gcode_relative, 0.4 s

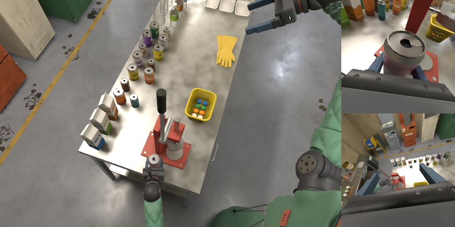R 510 -485 871, 82 15 -55, 11 -99 -10, 110. L 742 -179 79, 28 -86 -42, -95 -31 0, 64. Camera 549 170 1410, 14 -43 -89, -94 -33 2

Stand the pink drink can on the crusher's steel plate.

T1 G91 G1 X0.1 Y-0.5 Z-0.2
T2 G91 G1 X-55.5 Y-44.0 Z0.0 A0.2 B-0.1 C-5.5 S61.3
